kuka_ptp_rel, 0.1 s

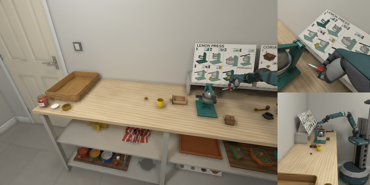R joints 7 23 80 26 12, 743 -57 176, 27 9 -96, 93 -27 23, 7, tips 15 30 124, 16 59 126, 7 44 63. Torso joints 468. Base. Camera 25 779 725, 82 -21 -53, -27 -96 -3

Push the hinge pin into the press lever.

PTP_REL {A1 -0.51, A2 1.65, A3 -2.74, A4 2.10, A5 4.29}
GRIP(0.0)
